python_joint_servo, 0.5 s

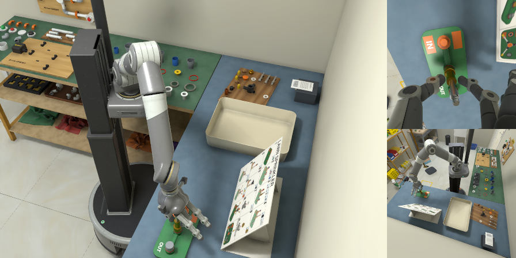R joints 65 43 -8 97 5 41 -62, 273 -562 100, 10 -7 -99, 84 -52 12, 28, tips 0 -27 176, 30 124 157, 0 25 178, -30 124 157. Torso joints 828. Base. Camera 337 -1371 1413, 0 70 -71, 100 -1 0
arm.servo_j([1.139, 0.753, -0.133, 1.697, 0.094, 0.717, -1.086])
arm.gripper.move(0.028)
arm.move_thumb(0.000, -0.027, 0.176)
arm.move_index(0.030, 0.124, 0.157)
arm.move_middle(0.000, 0.025, 0.178)
arm.move_ring(-0.030, 0.124, 0.157)
torso.move(0.828)
base.move(0.000, 0.000, 0.000)

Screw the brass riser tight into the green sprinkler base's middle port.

arm.servo_j([1.364, 0.820, 0.144, 1.566, -0.224, 0.921, -2.050])
arm.move_index(0.030, 0.125, 0.157)
arm.move_middle(0.000, 0.025, 0.177)
arm.move_ring(-0.030, 0.125, 0.156)
base.move(0.000, 0.000, -0.001)
